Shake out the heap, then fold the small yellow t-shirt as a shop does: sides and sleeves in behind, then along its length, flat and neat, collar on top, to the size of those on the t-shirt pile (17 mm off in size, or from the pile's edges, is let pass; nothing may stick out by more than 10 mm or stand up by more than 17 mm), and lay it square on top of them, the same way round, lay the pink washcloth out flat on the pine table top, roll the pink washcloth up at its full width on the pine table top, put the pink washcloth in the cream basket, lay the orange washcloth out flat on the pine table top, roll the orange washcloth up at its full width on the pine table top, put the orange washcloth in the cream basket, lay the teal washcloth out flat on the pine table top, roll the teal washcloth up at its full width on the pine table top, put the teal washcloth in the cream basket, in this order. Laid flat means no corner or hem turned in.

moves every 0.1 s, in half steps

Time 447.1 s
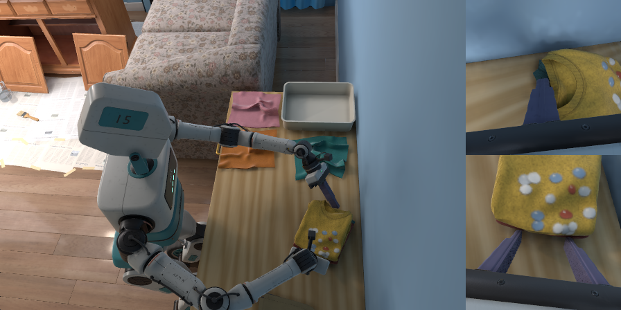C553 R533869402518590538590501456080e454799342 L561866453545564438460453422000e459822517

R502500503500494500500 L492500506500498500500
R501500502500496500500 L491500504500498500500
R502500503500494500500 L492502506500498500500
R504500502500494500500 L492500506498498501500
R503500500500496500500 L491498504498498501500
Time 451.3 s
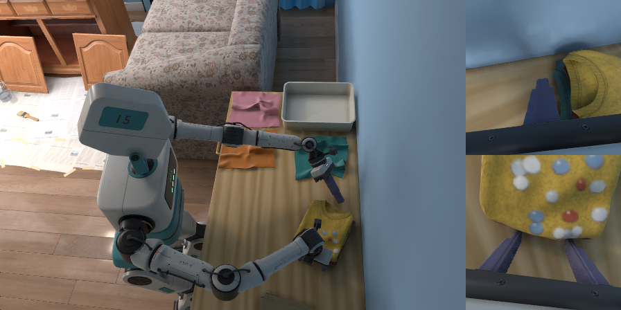C553 R532873400504599510589501454080e463795358 L567870462544563437459452423000e464812509

R504506509492500503500 L497510492
R503504508 L495506489
R505502507 L493502487
R502502506500500500500 L495500493
L499500498
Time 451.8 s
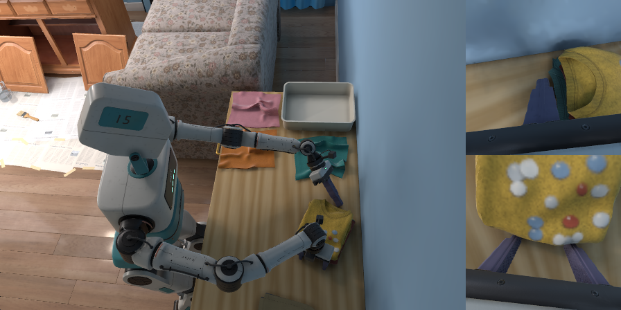C553 R533874402503600507589501454080e465795363 L566871459544564437459452423000e462816510

hold
hold
hold
L499500498
L498500497
L495500493
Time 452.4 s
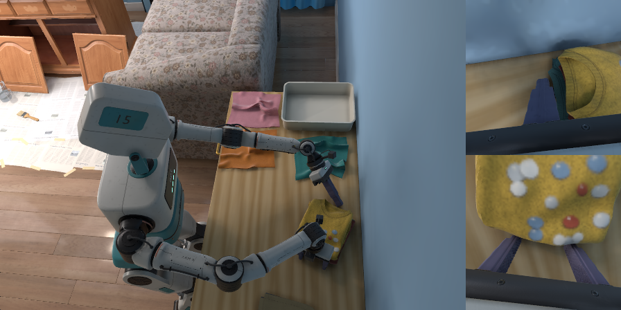C553 R533874402503600507589501454080e465795363 L566871459545564437459452422000e462816511

L495500489
L493500487
L495500489
L495500489501500502500
L493500487
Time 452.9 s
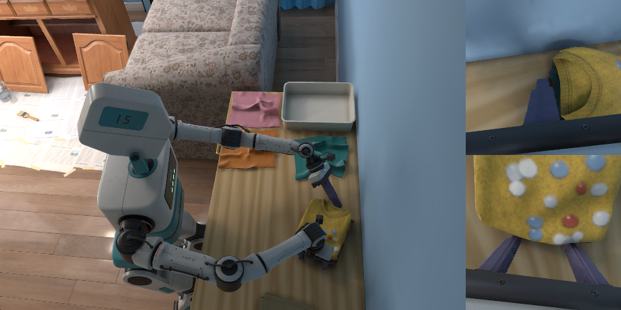C553 R533874402503600507589501454080e465795363 L565871456544564437459452422000e461818512

L493500487
L493500487
L492500486
L493500483
L492500481
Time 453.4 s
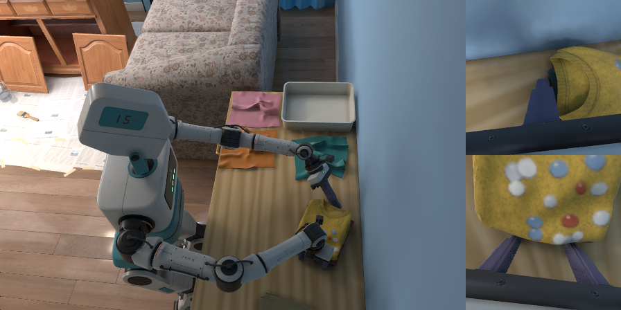C553 R532874401502600506589501454080e465795363 L564871455545565438460453421000e460820513

hold
R503500508
hold
L494500485
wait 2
L492500486
R504500509502498499500 L489500488498502501500
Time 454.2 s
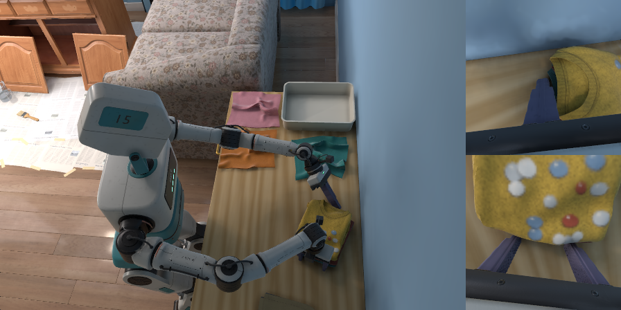C553 R532874401502600505589501454080e465795363 L563871455546565439460453421000e460820513

R505500511502496499500 L489500491
R507500513503496498500 L488500494498502501500
R506500515503496498500 L487500495
R506500515503494498500 L485502496497500502500
R506500515503494498500 L485502496
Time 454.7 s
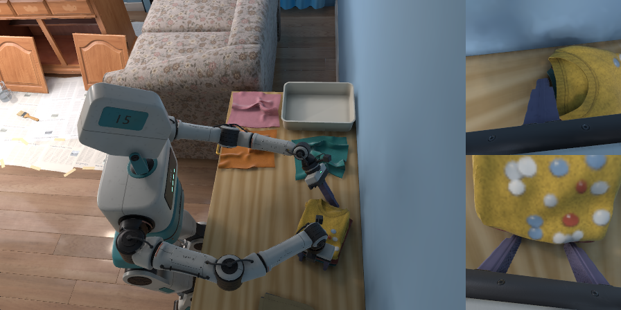C553 R533874401502600505591500458080e465795364 L562871456547565440461454420000e458823518

R506500515503496498500 L485500496498500501500
R506500515502496499500 L486500498498500501500
R506500515502494499500 L486502498
R506500515503496498500 L486502498497500502500
R506500515504496499500 L488502497
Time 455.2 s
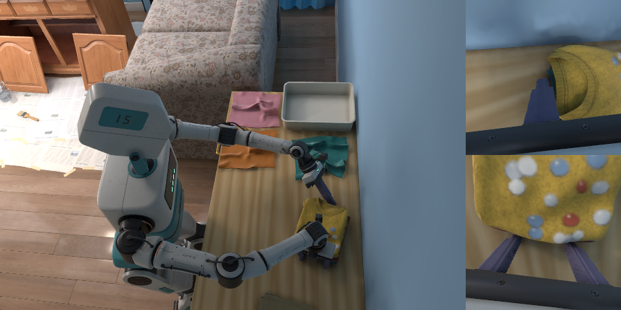C553 R534874402502600505593500463080e466795366 L559871458548565441463453419000e456826522

L489502495
R503500515503498498500 L491502491498502501500
L493502490
hold
hold
R503500515 L493502493
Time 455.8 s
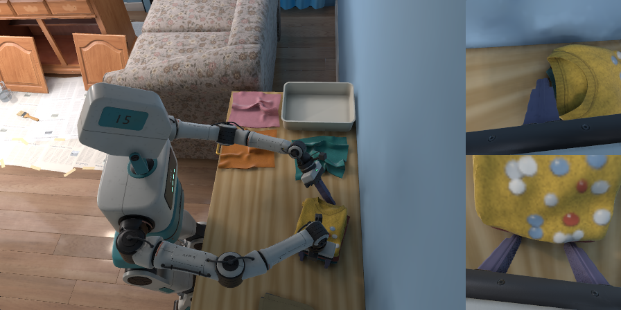C553 R534874402502600505593500465080e466796366 L559871459548565441464454419000e455826524

R504500517 L490502497497500502500
R504500517503498498500 L489502498
R504500517503496498500 L489502498498500501500
R506500515 L488502497
R506500515504496499500 L486502498498500501500
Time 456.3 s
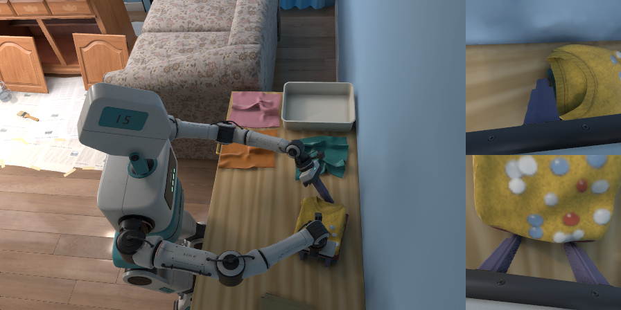C553 R534874403502600506594500467080e466796368 L557871461550564442465453419000e453828526

R506500515503496498500 L486504498
R505500514503496498500 L486504498498500501500
R506500515502496499500 L486504498
R506500515502496499500 L486504498500500503500
R506500515503496498500 L486504498
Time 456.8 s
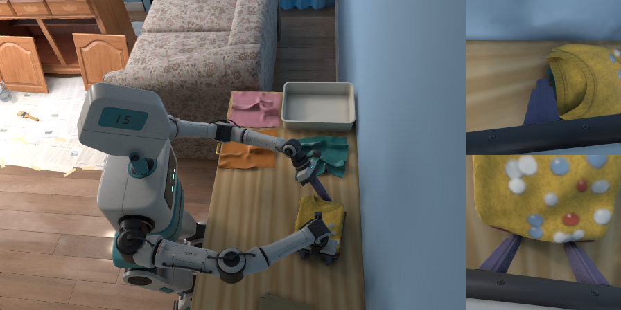C553 R535874404501600505596500472080e466796370 L555871463551564443467453418000e451829530

R505500514503496498500 L488504497500500503500
L489504495
R504500512 L491504494
R504500512504500499500 L493504493
hold
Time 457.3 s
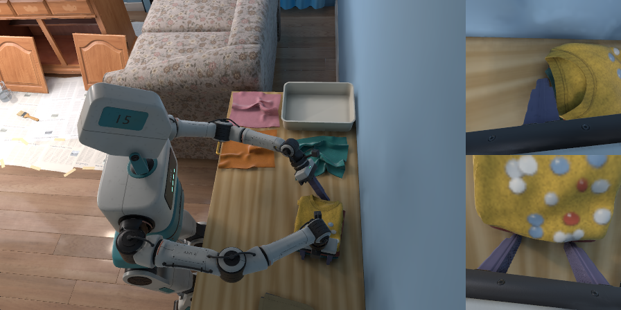C553 R535874404501600506597500475080e467796370 L554871464551565444468453417000e450830532

hold
hold
R502500506 L497504500
R500500503 L500502510
R498500497 L503502522498500501500
R497498490 L507500530
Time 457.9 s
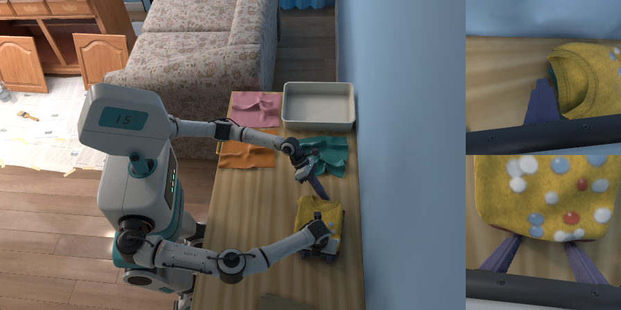C553 R535874404502600507597500475080e466796369 L554871466551565443468453418000e450830532

R499494488 L506490525
R497484490 L502480516
R497470492 L498470511
R498456494 L494460509e500494510
R499452496 L492454506
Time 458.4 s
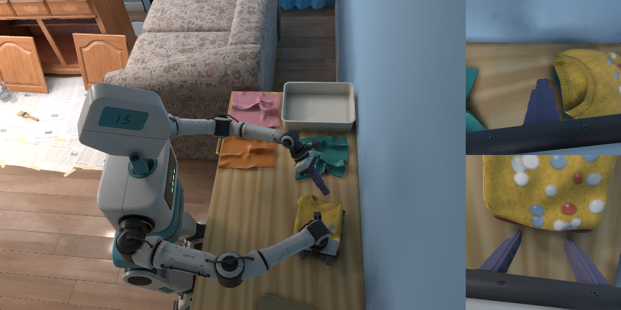C553 R535868402502600508597500475080e466793365 L554865470551564443468452418000e450828536

R498454497 L491458504
R500464500506500498500 L492464503507500500500
R501470502512500496500 L491470501516498501500
R501476502515500497500 L488472497518498502500
R501474504517500496500 L488472494518498502500
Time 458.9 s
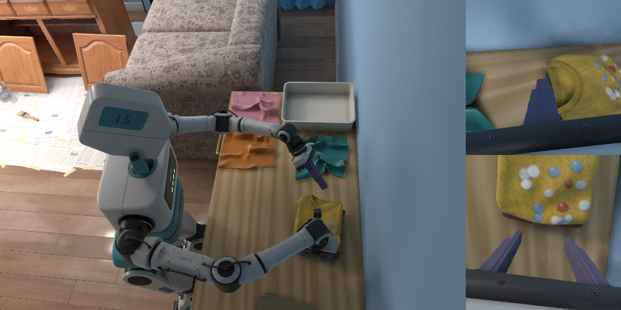C553 R535858402504599515597500475080e464789360 L551855471551569449469460414000e451823538

R501476504517500496500 L489474491518498502500
R501476504518500497500 L487474485520498500500
R501478504518500497500 L485476479520498500500
R501478504517500496500 L484476477518498502500
R500480503517500496500 L483476473518498502500
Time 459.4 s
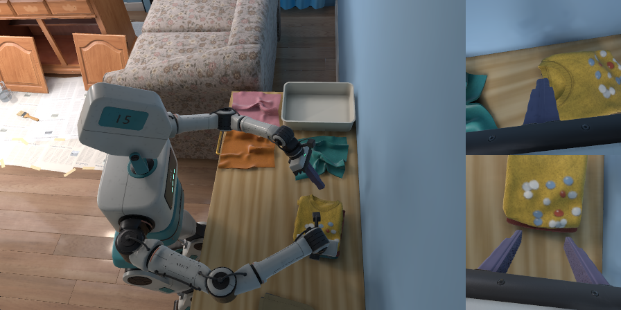C553 R535851403508595530597500474080e461789352 L547848466552578464471476407000e456817535

R501482504517500496500 L482478471518498502500
R501486504517500496500 L481478467520498500500
R501486504517500496500 L481480467519498499500
R501488504515500497500 L482482464517498500500
R500492503513500498500 L483486466516498501500
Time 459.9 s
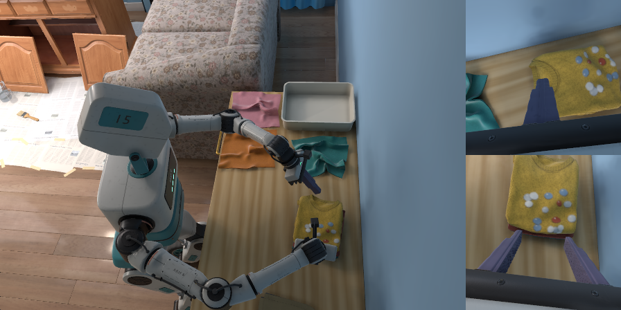C553 R535847404512589544597500474080e458791346 L542842457553582479473493404000e461811526

R501496502510500497500 L486490473511498502500
R503498500508500497500 L489492481508498501500
hold
R498500501
hold
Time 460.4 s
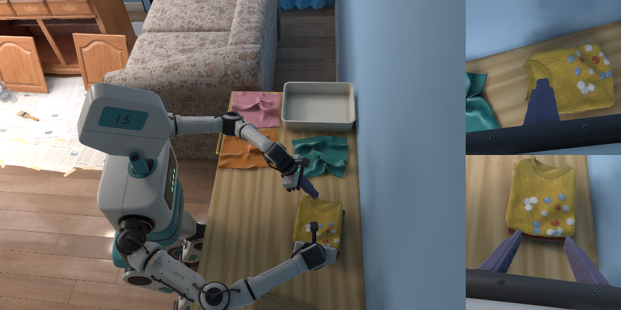C553 R535846404513586549597500474080e456793344 L540840453552584486475499403000e464808521

hold
R500500500500500500530 L499500498500500500540
L500500500500500500540
L500500500500500500540
L500500500500500500540
L500500500500500500540
L500500500500500500540
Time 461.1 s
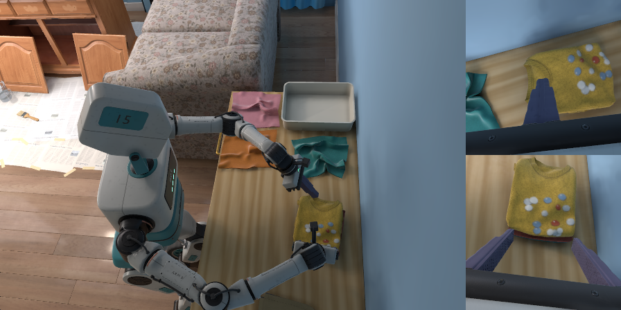C553 R535846404513586549597500474110e456793344 L540840453552584486475499403000e464808521

L500500500500500500540
L500500500500500500540
L500500500500500500540
L500500500500500500540
L500500500500500500540
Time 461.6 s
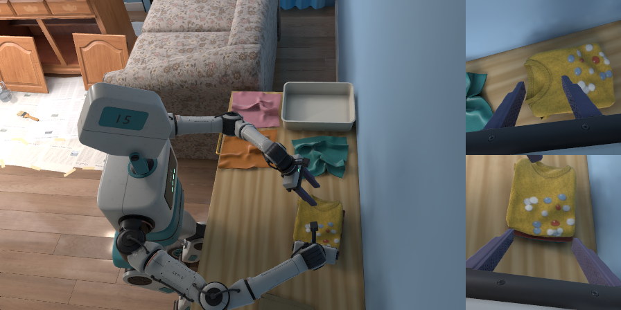C553 R535846404513586549597500474110e456793344 L540840453552584485475499403079e464808521

L500500500500500500540
L500500500500500500530
hold
hold
hold
L507502493500500500460
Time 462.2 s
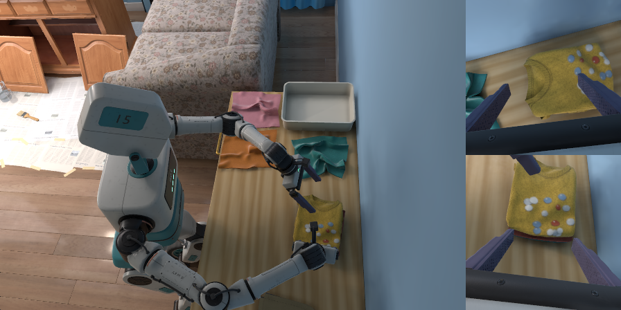C553 R535846404513586549597500474110e456793344 L540840453552584486475499403128e464808521

L516504484500500500460
L523506477500500500460
L527508473
L531512468502500499460
L530516466502500499460
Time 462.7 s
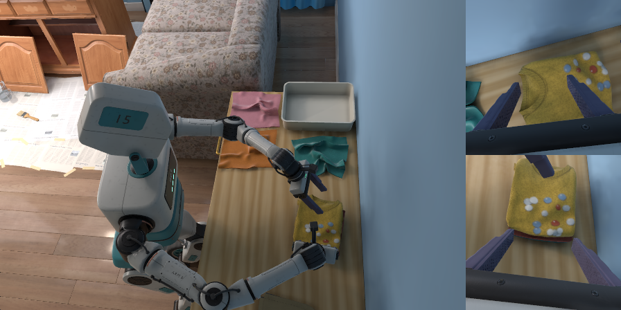C553 R535846404513586549597500474110e456793344 L546843447552584486475499403082e465806512

L527520466500500500460
L524522465500500500476
L520524466
L516526467500500500500
L512528472
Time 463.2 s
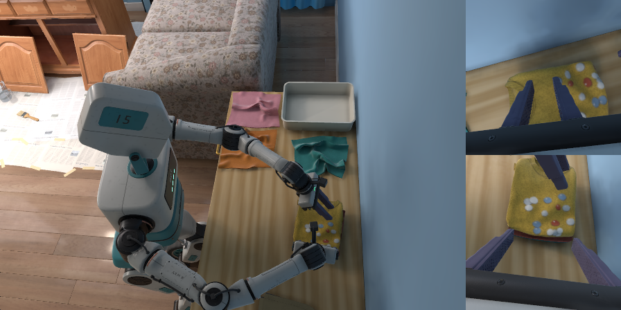C553 R535846404513586549597500474110e456793344 L552849437551585486475500403037e466804499

L509528474
L504526482
L503518488
L501510494
L500502497
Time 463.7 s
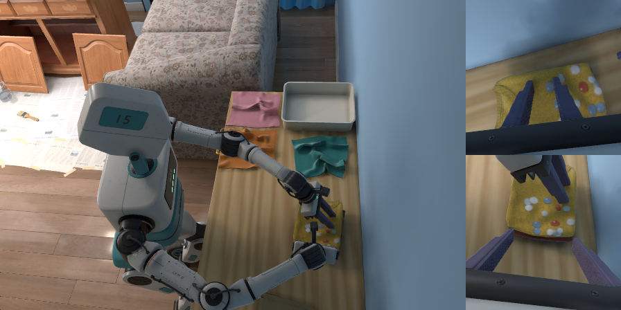C553 R535846404513586549597500474110e456793344 L554855433551585486475500403037e465805493

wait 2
L500500500
hold
L500506500
L500512500
L500516500
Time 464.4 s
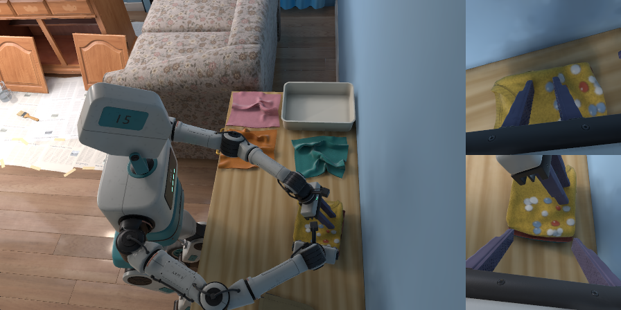C553 R535846404513586549597500474110e456793344 L554856433551585486475500403036e464806493

L500516500
L500514500
L500514500
L498516501
L498516501
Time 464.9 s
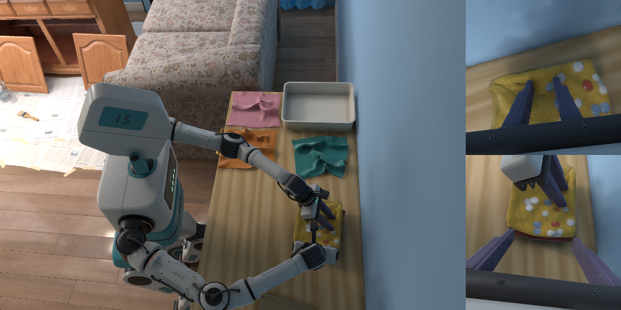C553 R535846404513586549597500474110e456793344 L554859433551585486475500403036e464807493

L501512502
hold
L498508501
hold
hold
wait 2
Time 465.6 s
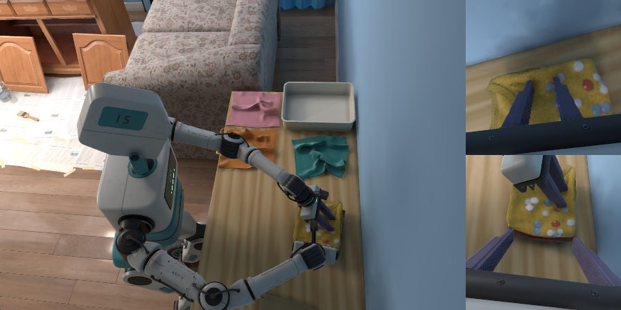C553 R535846404513586549597500474110e456793344 L554860433552584486475500403036e464808493

R502498499500500500460 L501494502501500502509
R500494497500500500460 L500480500
R499488496500502500460 L500462500
R497482495500504500500 L497444502
R484474492500512500460 L485434510
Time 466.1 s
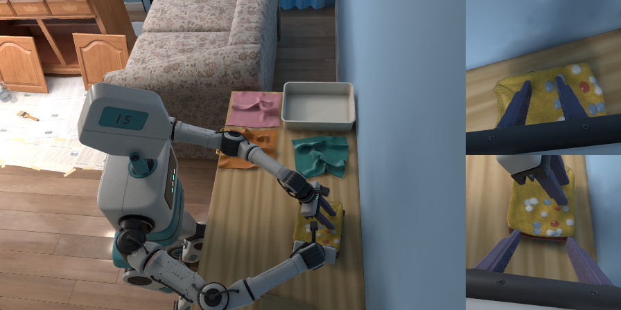C553 R535844404514586549596500473076e456792343 L553852433551585486475500403045e465804494

R470468489500522500469 L472434520
R457466491500526500500 L460440526
R452470495500526500500 L452450532e503506549
R456474500500528503500 L451462535501496502500e500508544
R461476501501532504500 L451470535501492504500
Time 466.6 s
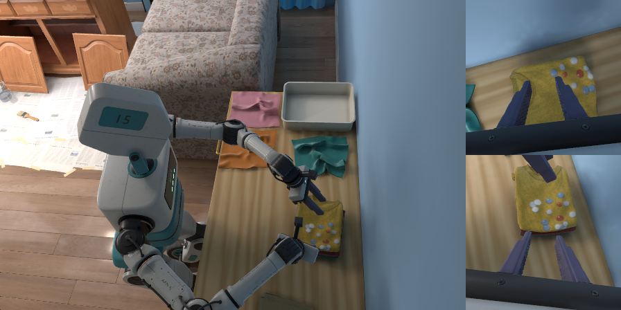C553 R524835402526586544587499451045e446788331 L543837440552585487476500403045e466803507

R462478502501534504500 L451474535502490506500
R463480504498534504500e481476484 L450476536502492506500
R463480507498534504500e483472487 L451476538502492506500
R463480507498534504500e490480493 L449478539502490506500
R463482507498536504500e496484498 L447478540501490504500
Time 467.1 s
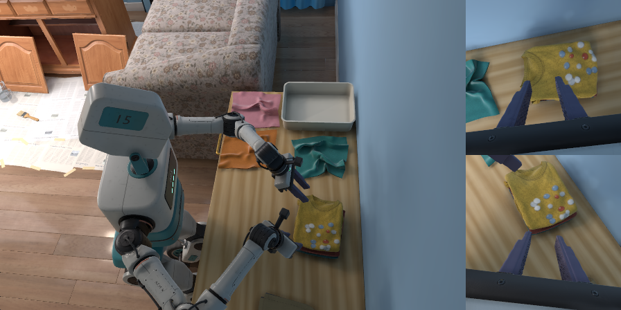C553 R514829403536588532566500425045e440782326 L529830450549587492484500401045e465803516

R464484508498536504500e500482503 L446480541501492504500e493482549
R464484511498534504500 L443484543500492507500e495460555
R463484514501534504500 L441484545502492506500e492454557
R464486516501534504500 L439486546502492506500e488456555
R466488517498534504500 L439488549500490507500e483454559
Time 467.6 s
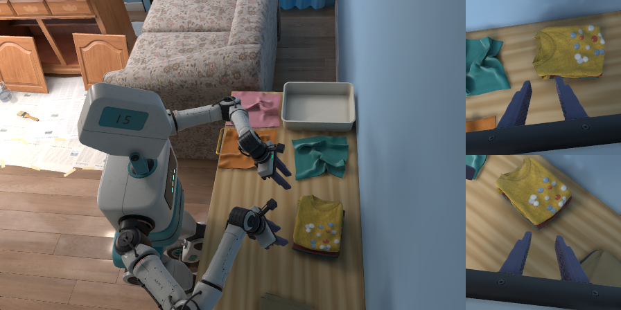C553 R504825406542589519538501408045e442777328 L513825462547588496491500400045e463795531

R465490520498534504500 L437490550500490507500e479452560
R465492520498534504500 L436492551502492506500
R468494520498532504500 L438494547502492506500
R472498520498530504500 L444498542500492507500e468444552
R478498518500522503500 L457498533e469440546
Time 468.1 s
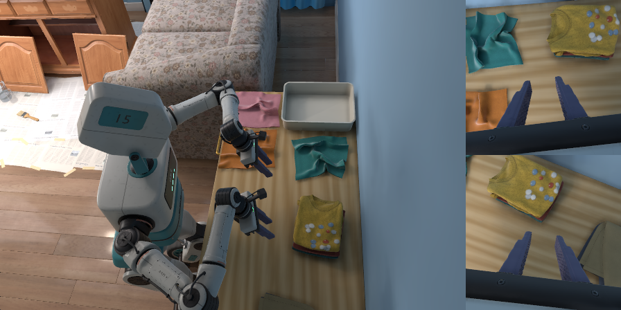C553 R496823412543590503508500400045e449771337 L497823475543590500499501400045e457784546

R483498514498514501500 L469498525500496503500
R493498507500508500500 L482502513
hold
R500500500
hold
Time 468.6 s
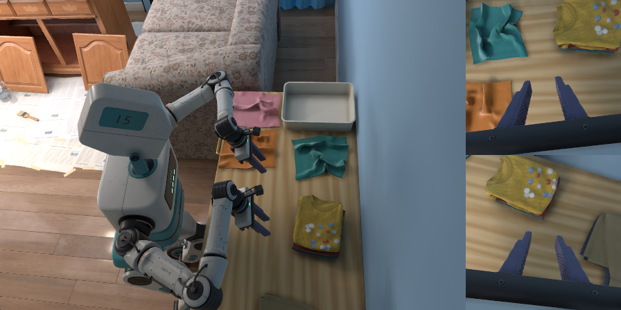C553 R493823414543590500501500400045e451770340 L493823479542591501501500400045e454781550

hold
hold
B497500500
B487500500
B473500500
B460500500
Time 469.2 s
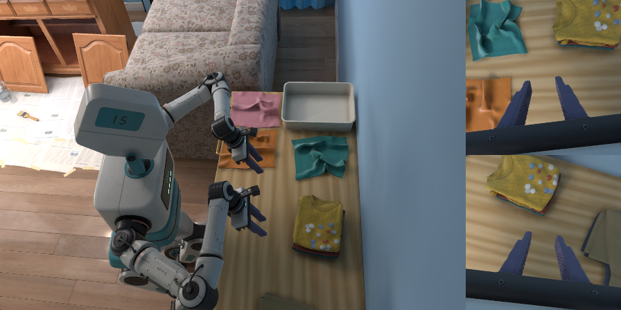C553 R488823414542591500501500400045e445770340 L488823479542591501501500400045e448781550

B450500500
B443500501
B440500501
B441500500
B445500500
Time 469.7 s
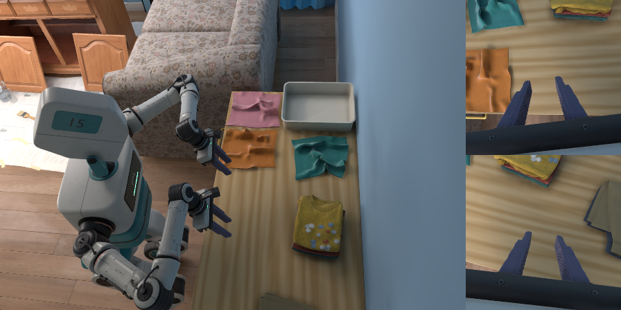C553 R457823414543590501501500400045e415770340 L456823478542591501501500400045e417781550

B453500500
B464500500
B477500500
B490500501
B500500505
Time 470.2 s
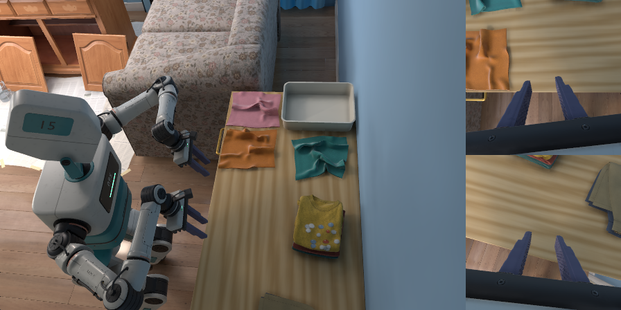C553 R439822414543590501501500400045e398770340 L439823478542591501501500400045e400781550

B504500512
B506500522
B507500533
L500500503 B508500542
B510501550
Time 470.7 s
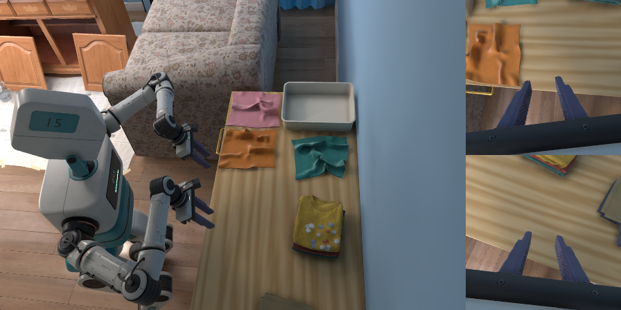C553 R446823425542591505511500401045e411770348 L439823490542591505511501401045e393781557

R500500503 B512501557
B514501564
B515501569
B516501573
L498500501501498502500 B516501577
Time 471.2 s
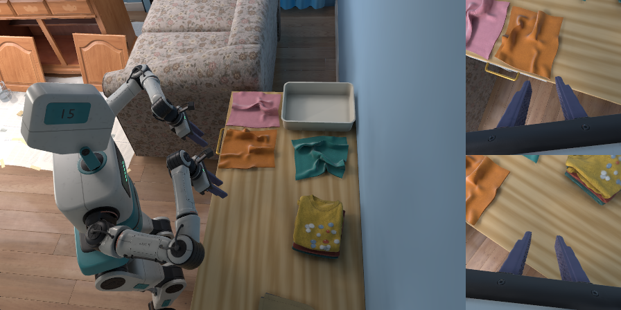C553 R454823453540591514532500405045e440770373 L433823515540591514532500405045e370781571

B517501579
L500500500500500500500 B517501579
B517501579
B516502577
B516502574
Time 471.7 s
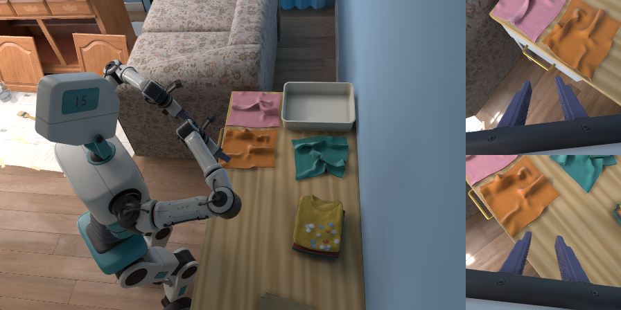C553 R454823497533591526562500421045e466770413 L414823548532591526562501421045e340781581

B515501569
B514500564
B512500558
B511501550
B509501542
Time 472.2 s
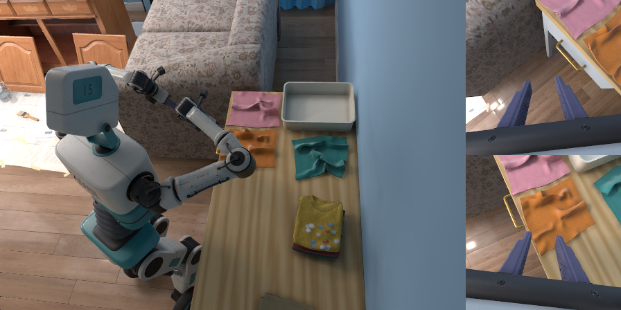C553 R446823527526591533578500438045e477770448 L395823567525591533578501438045e315781581

B507500533
R502500499500500500500 L502498499 B505500524
B503500514
R502500499 L502500499 B503500503
R500500497 L502500499 B511500489
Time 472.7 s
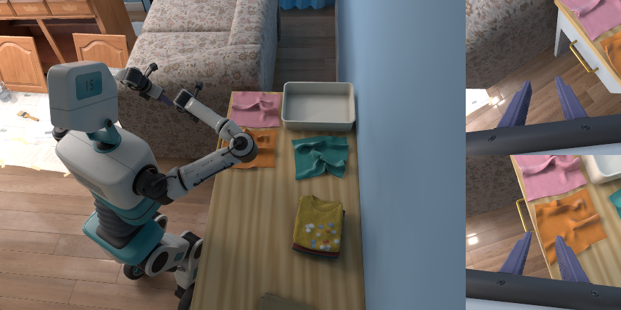C553 R442823536524591535583500444045e479770460 L388823572523591535583501444045e308781581

B525499472
R504502502 B540498457
R507504503 L505504504 B550498446
B556497440
L502500499500502500500 B556497439
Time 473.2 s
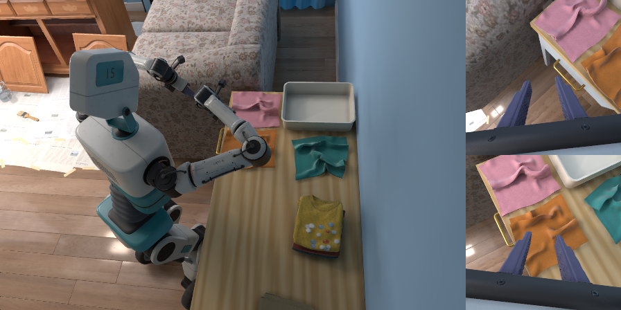C553 R467823537529591531572500431045e491770455 L420823581528591531573501431045e342781603

B552497443
L499500498500500500500 B543498453
L497498500 B530499468
B514500484
R496496501
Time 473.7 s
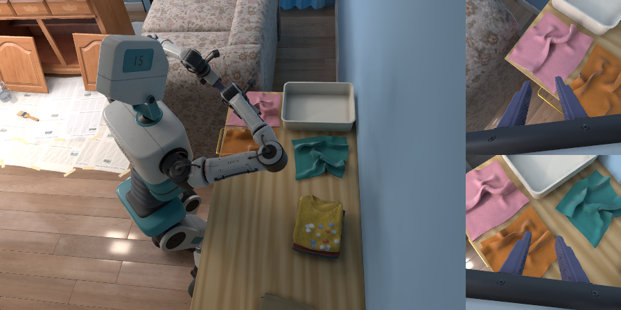C553 R491823534533591526561500421045e501770449 L452823585532591526561501421045e377781618

L494496499
hold
R500502500
hold
hold
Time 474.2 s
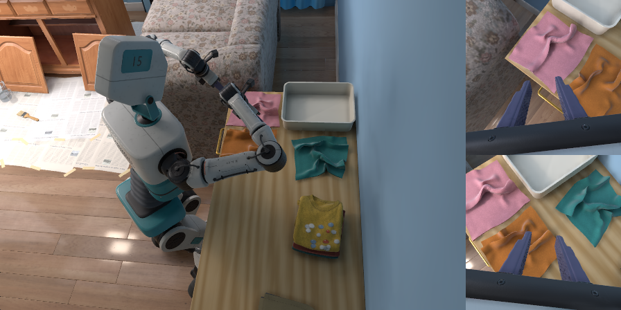C553 R490823534534591526561500421045e501770449 L450823585533591526561501421045e376781618

R502502503497494500495 L500502500500502500495
R506502508494488499500 L503506500498504501500
R508504511490482500500 L504508502497508500500
R510506515487478499505 L504510502497510500505
R512508516484474499500 L505514504496512501500
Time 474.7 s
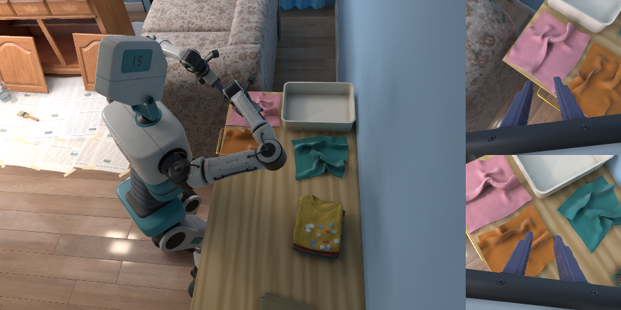C553 R492824536531592523571494430040e501770452 L451824585534591523557500418040e375783619

R514510517484470499500 L507516503494512499500
R514510520484468499500 L507514503494512499500
R514510520483468497500 L506514501497514500500
R513510518483468497500 L506516501497514500500
R513512518484470499500 L506516501496512501500
